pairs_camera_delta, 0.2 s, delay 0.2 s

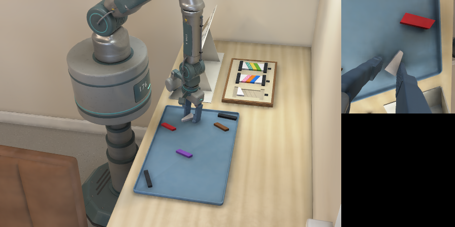R 74 4 1897, -4 72 70, -69 -52 50, 37. Base. Camera 1992, -5 -78 -63

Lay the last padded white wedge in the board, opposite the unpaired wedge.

position x=-6 y=-22 z=-15 rotation rx=+0.0 ry=-1.8 rz=-1.4 grip=+1 | base forward=+0 left=+0 turn_left=+0.0
